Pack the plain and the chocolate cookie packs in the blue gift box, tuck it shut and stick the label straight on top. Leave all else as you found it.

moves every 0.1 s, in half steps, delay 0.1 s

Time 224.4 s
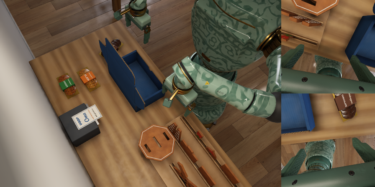C563 R503704428500600500437500578110e488663497 L541703344500600500436500577110e608659323

hold
R502492502 L502492502e504484503
R502478502e509470505 L502476502e510454511
R504460501498500502500e513448508 L503458504498500502500e513430520
R504448503e517438508 L504446503e511424523
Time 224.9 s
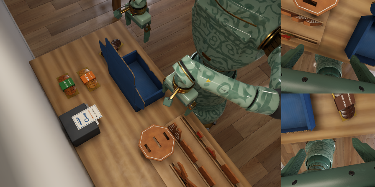C563 R503701428500600500437500578110e489660498 L541699344500600500436500577110e609655324

R502442502e517436506 L502442502e509426523
R500446500e517440504 L500446500e505434524
R498460500e512450502 L498460498e504450518
R500468500e510458503 L500470498e502460514
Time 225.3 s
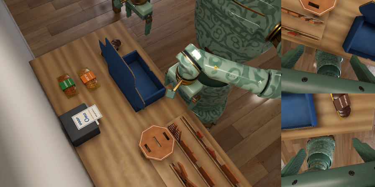C563 R504689429499600500437500578110e492647499 L541688345499600499436500577110e611639329

R500478498502500498500e510462501 L500478498e500464512
Re506478497 L500492500e499482506
L500502500502500500500e498500500
Le498500500
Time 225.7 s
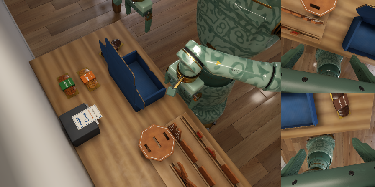C563 R504686428501600501437500578110e494639499 L541685344499600499436500577110e612632331

L500498500500500500500
R502496502 L502496502
B500499501
B503495505
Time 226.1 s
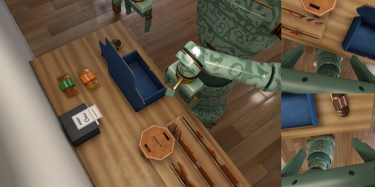C563 R504686428500600500437500578110e494640499 L541685344499600500436500577110e612633331

B509488511
B514481517
B517476521
B519473524
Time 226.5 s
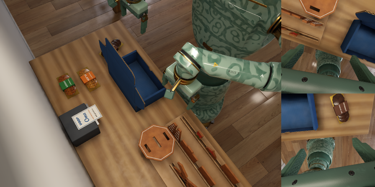C563 R498686426500600500434500576110e488640497 L538685343499600500433500575110e610632332

B520472525
B519474523
B515479519
B511485513
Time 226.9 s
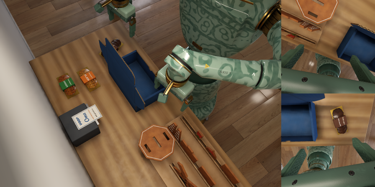C563 R486686420501600500429500571110e471640491 L532685341500600500428500570110e605632335

B505493507
hold
hold
hold
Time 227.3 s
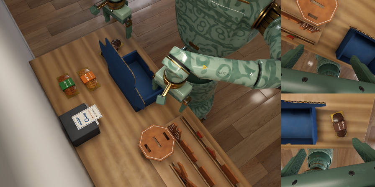C563 R484686419500600501428500569110e466640488 L532685340499600500427500568110e604632336

hold
hold
hold
R499510508498498502496
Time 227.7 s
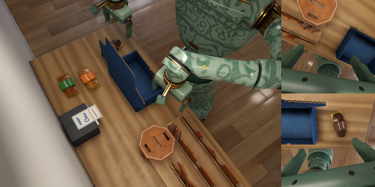C563 R484686419500600501428500569110e466640488 L531685340499600500427500568110e604632336

R494526517495496505485
R486550532489494508500
R482570545485492512489
R481578551484492514500
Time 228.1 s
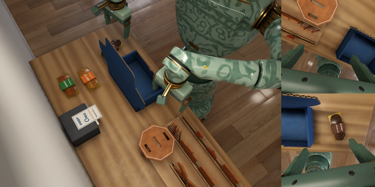C563 R482694423496600495426500567084e465643494 L531685340499600500427500568110e604632336

R480576549483492512496
R485558536487494510500
R493536523493496507500
R497516510
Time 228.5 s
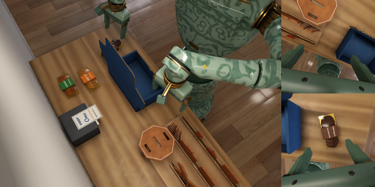C563 R478709432488598485422500563080e467653510 L531685340499600500427500568110e604632336

hold
hold
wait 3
R502496502
hold
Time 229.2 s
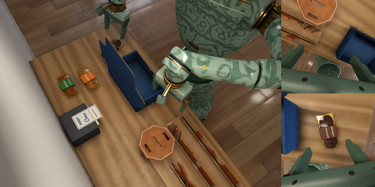C563 R478710433487598484422500563080e467654512 L531685340499600500427500568110e604632336

hold
R500500500
hold
R498506498
R495518495
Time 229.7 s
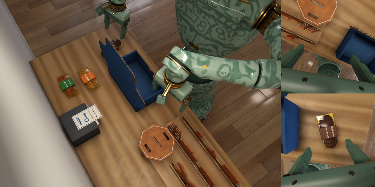C563 R478710433487598484422500563080e467654512 L531685340499600500427500568110e604632336

R488538489500500500497
R481560482
R479570481498500500497
R484564484
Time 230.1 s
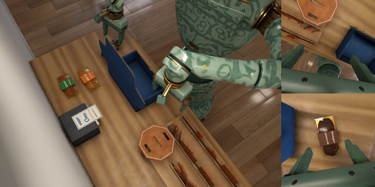C563 R475720430487598485422499563074e466657509 L531685340499600500427500568110e604632336

R490552489498500500497
R495538493
R497526496
hold
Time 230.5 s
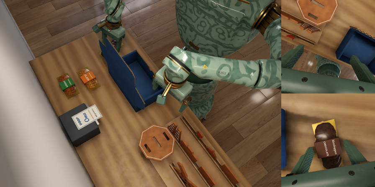C563 R472731428487598484422500563071e466661507 L531685340499600500427500568110e604632336

hold
hold
R502498500500500500497
R500500500500500500496
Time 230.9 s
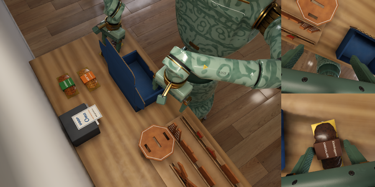C563 R472731428487598484422500563070e466662506 L532685340499600500427500568110e604632336

hold
R500498502500500500497
R502498502
R502498500500500500497
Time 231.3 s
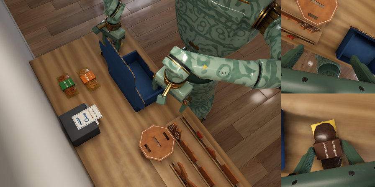C563 R472731428487598484422500563064e466662506 L531685340499600500427500568110e604632336

hold
R500500500500500500497
hold
R500498502500500500497
